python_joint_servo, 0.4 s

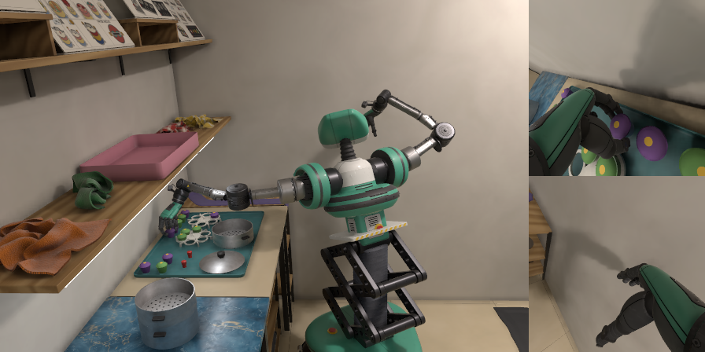R joints 46 110 19 117 111 -87 32, 418 -325 344, 1 0 -100, 100 0 1, 96, tips 15 -12 123, 21 106 124, 4 106 125, -13 107 122, -28 104 102. L joints 97 75 -76 52 49 -89 88, 473 755 41, -1 0 -100, 36 -93 -1, 39, tips 15 -17 124, 24 -72 126, 7 -70 126, -10 -40 66, -21 -39 59. Torso joints 105. Base. Camera -1439 1052 885, 88 -36 -31, -41 -91 -8
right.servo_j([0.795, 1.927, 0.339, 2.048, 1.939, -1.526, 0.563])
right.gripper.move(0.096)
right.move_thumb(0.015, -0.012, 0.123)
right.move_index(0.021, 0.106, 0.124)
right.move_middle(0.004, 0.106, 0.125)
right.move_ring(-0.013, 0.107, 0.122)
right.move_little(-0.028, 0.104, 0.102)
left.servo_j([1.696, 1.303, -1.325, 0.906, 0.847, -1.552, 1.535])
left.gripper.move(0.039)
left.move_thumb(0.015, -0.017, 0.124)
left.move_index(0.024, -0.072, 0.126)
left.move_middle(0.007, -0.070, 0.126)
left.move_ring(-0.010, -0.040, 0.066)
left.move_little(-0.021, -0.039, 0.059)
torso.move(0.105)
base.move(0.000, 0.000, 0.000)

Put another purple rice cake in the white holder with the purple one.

right.servo_j([0.793, 1.927, 0.339, 2.048, 1.939, -1.525, 0.563])
left.servo_j([1.738, 1.344, -1.279, 1.116, 0.824, -1.720, 1.593])
left.gripper.move(0.021)
left.move_thumb(0.016, -0.034, 0.122)
left.move_index(0.023, -0.063, 0.124)
left.move_middle(0.006, -0.065, 0.123)
left.move_ring(-0.010, -0.040, 0.062)
left.move_little(-0.020, -0.039, 0.056)
